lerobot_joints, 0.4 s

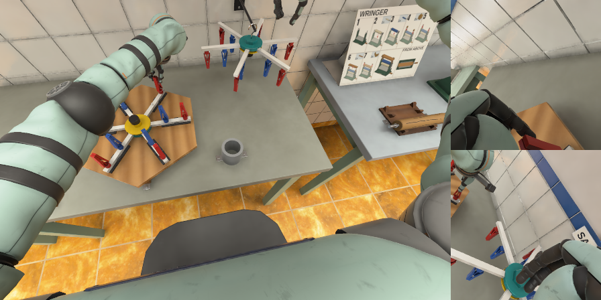R joints 78 69 -47 85 117 -86 24, 580 -266 352, 0 0 -100, 82 57 0, 26, tips 13 20 105, 18 59 105, 3 59 105. L joints 84 10 -57 32 67 -113 135, 659 118 151, 1 3 -100, -47 -88 -3, 7, tips 12 -25 104, 13 -51 106, 5 -38 52. Torso joints 278. Base. Camera 108 -15 588, 46 -10 -88, -19 -98 2
{"right_j1.pos": 77.9, "right_j2.pos": 68.9, "right_j3.pos": -46.6, "right_j4.pos": 85.1, "right_j5.pos": 116.8, "right_j6.pos": -85.9, "right_j7.pos": 24.1, "right_grip.pos": 32, "right_thumb_x.pos": 12.7, "right_thumb_y.pos": 20.0, "right_thumb_z.pos": 104.7, "right_index_x.pos": 17.7, "right_index_y.pos": 58.7, "right_index_z.pos": 105.0, "right_middle_x.pos": 3.1, "right_middle_y.pos": 58.7, "right_middle_z.pos": 105.5, "left_j1.pos": 83.7, "left_j2.pos": 9.7, "left_j3.pos": -56.8, "left_j4.pos": 31.7, "left_j5.pos": 67.4, "left_j6.pos": -113.4, "left_j7.pos": 134.8, "left_grip.pos": 9, "left_thumb_x.pos": 12.4, "left_thumb_y.pos": -25.0, "left_thumb_z.pos": 104.2, "left_index_x.pos": 13.0, "left_index_y.pos": -51.0, "left_index_z.pos": 105.6, "left_middle_x.pos": 5.4, "left_middle_y.pos": -38.3, "left_middle_z.pos": 52.4, "t1.pos": 278.5, "forward.pos": 0.0, "left.pos": 0.0, "turn_left.pos": 0.0}

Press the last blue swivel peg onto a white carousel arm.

{"right_j1.pos": 77.9, "right_j2.pos": 68.9, "right_j3.pos": -46.6, "right_j4.pos": 85.2, "right_j5.pos": 116.8, "right_j6.pos": -85.9, "right_j7.pos": 24.1, "right_grip.pos": 32, "right_thumb_x.pos": 12.9, "right_thumb_y.pos": 20.4, "right_thumb_z.pos": 104.7, "right_index_x.pos": 17.7, "right_index_y.pos": 58.8, "right_index_z.pos": 105.0, "right_middle_x.pos": 3.2, "right_middle_y.pos": 58.8, "right_middle_z.pos": 105.5, "left_j1.pos": 83.3, "left_j2.pos": 11.4, "left_j3.pos": -55.4, "left_j4.pos": 35.7, "left_j5.pos": 68.7, "left_j6.pos": -117.3, "left_j7.pos": 136.9, "left_grip.pos": 15, "left_thumb_x.pos": 12.4, "left_thumb_y.pos": -21.5, "left_thumb_z.pos": 104.2, "left_index_x.pos": 12.2, "left_index_y.pos": -56.7, "left_index_z.pos": 105.6, "left_middle_x.pos": 5.4, "left_middle_y.pos": -36.9, "left_middle_z.pos": 57.2, "t1.pos": 278.5, "forward.pos": 0.0, "left.pos": 0.0, "turn_left.pos": 0.0}
